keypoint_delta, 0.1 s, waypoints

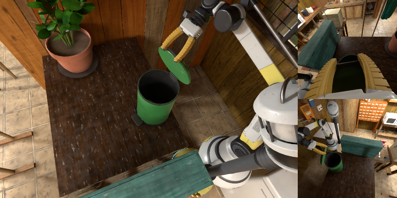R 137 569 547, -57 69 -44, -61 0 79, 69. Camera 1157, 7 88 48, 100 -7 0

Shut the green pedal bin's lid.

R429544442501510513513510498
